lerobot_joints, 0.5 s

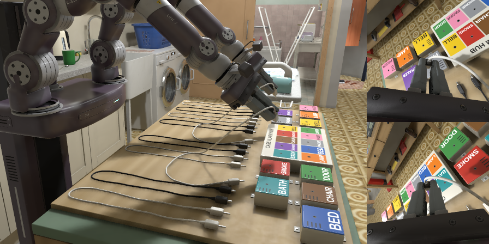R joints -10 26 29 77 -40 -4 -94, 666 -74 156, 75 17 -63, -31 -75 -58, 12. L joints 2 18 37 77 47 1 85, 650 205 153, 74 1 -68, -49 -69 -54, 12. Torso joints 684. Base. Camera 701 -860 390, -30 90 -32, 95 32 0
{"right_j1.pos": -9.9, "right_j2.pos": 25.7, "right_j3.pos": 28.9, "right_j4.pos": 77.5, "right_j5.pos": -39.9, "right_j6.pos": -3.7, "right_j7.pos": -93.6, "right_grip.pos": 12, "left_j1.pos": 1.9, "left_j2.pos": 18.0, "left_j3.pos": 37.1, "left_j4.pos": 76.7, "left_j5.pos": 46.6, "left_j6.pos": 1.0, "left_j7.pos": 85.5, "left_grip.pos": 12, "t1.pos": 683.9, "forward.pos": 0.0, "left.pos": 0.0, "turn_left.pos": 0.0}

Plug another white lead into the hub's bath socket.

{"right_j1.pos": -15.3, "right_j2.pos": 36.6, "right_j3.pos": 31.6, "right_j4.pos": 59.9, "right_j5.pos": -55.2, "right_j6.pos": 13.8, "right_j7.pos": -113.0, "right_grip.pos": 0, "left_j1.pos": 7.4, "left_j2.pos": 25.7, "left_j3.pos": 44.1, "left_j4.pos": 61.6, "left_j5.pos": 67.8, "left_j6.pos": 12.1, "left_j7.pos": 100.4, "left_grip.pos": 0, "t1.pos": 684.1, "forward.pos": 0.1, "left.pos": 0.0, "turn_left.pos": 0.0}
